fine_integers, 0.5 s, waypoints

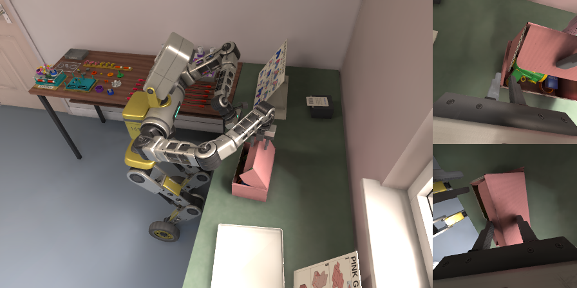R 497 -72 954, -5 0 -100, 99 -9 -5, 49. L 429 28 918, 60 -4 -80, -7 -100 0, 18. Base. Camera 529 -945 1942, -17 64 -75, 98 20 -5
49733,-7235,95439,-22884,-20967,577,4930,42921,2771,91787,29539,-1119,9977,1826,0,0,0

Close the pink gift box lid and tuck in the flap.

48874,-7304,94347,-23375,-21699,-625,4891,43947,11094,91878,28473,-7783,6679,1826,2,-2,-2
